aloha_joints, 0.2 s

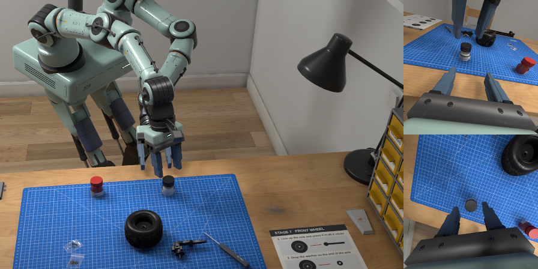R joints -7 61 -57 41 35 65 168, 570 -346 841, 20 -6 -98, -27 -96 0, 52. L joints -3 89 50 78 3 -35 98, 486 -292 782, 67 -66 -34, -71 -71 0, 66. Torso joints 289. Camera 1288 -1287 1798, -45 68 -58, 81 58 5
[-0.054, 1.551, 0.869, 1.359, 0.061, -0.602, 1.709, 0.70, -0.119, 1.062, -0.989, 0.718, 0.610, 1.136, 2.940, 0.55, 0.289]

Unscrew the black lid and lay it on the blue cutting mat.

[-0.055, 1.551, 0.869, 1.359, 0.061, -0.602, 1.709, 0.70, -0.098, 1.097, -0.974, 0.716, 0.620, 1.099, 2.936, 0.55, 0.289]
